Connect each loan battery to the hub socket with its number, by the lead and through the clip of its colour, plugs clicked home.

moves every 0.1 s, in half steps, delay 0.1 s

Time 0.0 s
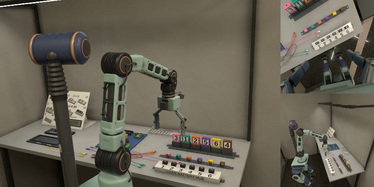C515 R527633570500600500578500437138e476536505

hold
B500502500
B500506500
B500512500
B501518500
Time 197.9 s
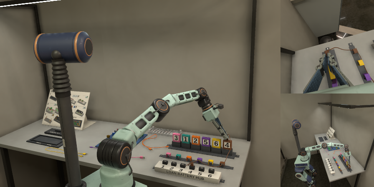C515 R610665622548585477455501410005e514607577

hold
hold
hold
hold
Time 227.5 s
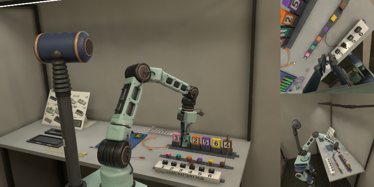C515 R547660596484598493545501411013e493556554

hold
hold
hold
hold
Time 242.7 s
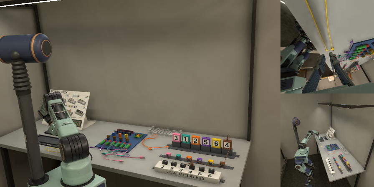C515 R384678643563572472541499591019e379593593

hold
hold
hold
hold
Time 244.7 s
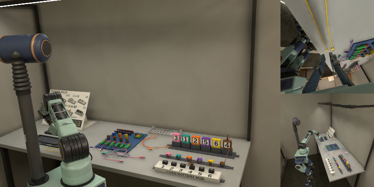C515 R384678643563572472541499591019e379593593

hold
hold
hold
hold
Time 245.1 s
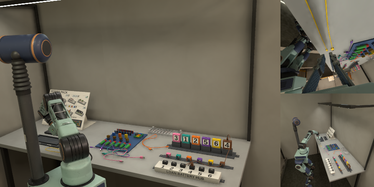C515 R384678643563572472541499591019e379593593

hold
hold
hold
hold
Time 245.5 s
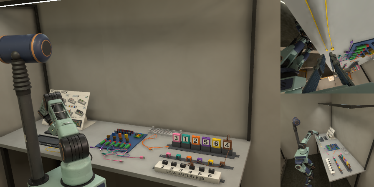C515 R383678643563572472541499591019e379593593

hold
hold
hold
hold
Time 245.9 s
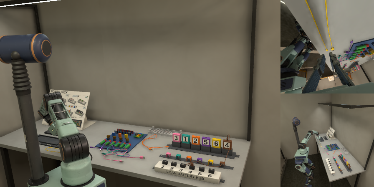C515 R384678643563572472541499591019e379593593

hold
hold
hold
hold
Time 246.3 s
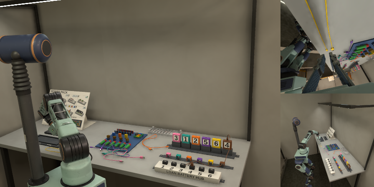C515 R384678643563572472541499591019e379593593

hold
hold
hold
hold
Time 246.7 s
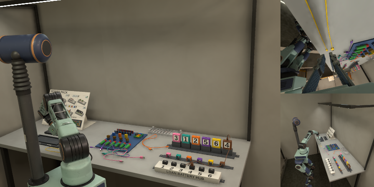C515 R384678643563572472541499591019e379593593

hold
hold
hold
hold
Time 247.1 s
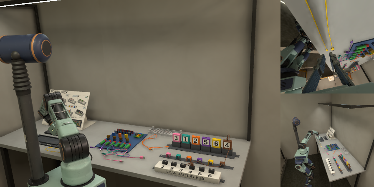C515 R384678643563572472541499591019e379593593

hold
hold
hold
hold
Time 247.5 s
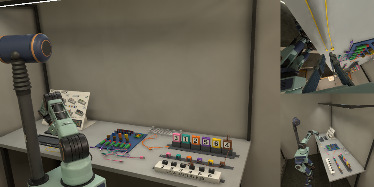C515 R384678643563572472541499591019e379593593

hold
hold
hold
hold
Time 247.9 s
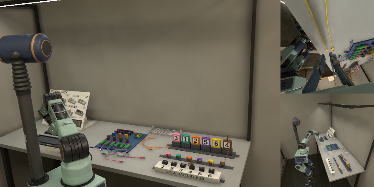C515 R383678643563572472541499591019e379593593

hold
hold
hold
hold
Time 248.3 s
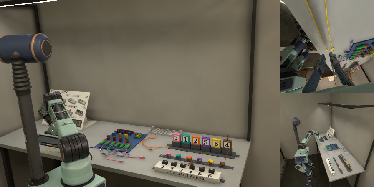C515 R384678643563572472541499591019e379593593

hold
hold
hold
hold
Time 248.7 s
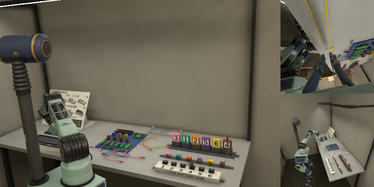C515 R384678643563572472541499591019e379593593

hold
hold
hold
hold
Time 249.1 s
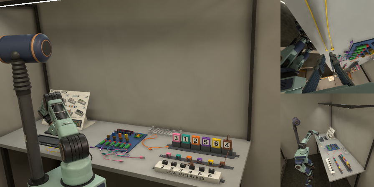C515 R384678643563572472541499591019e379593593

hold
hold
hold
hold
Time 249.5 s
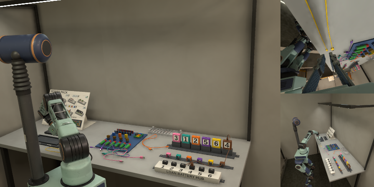C515 R384678643563572472541499591019e379593593

hold
hold
hold
hold
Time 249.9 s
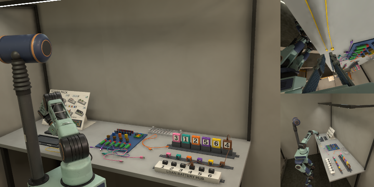C515 R383678643563572472541499591019e379593593

R510510495497502495500
R519524490495502490500
R527534487493502486500
R532536485493502483500
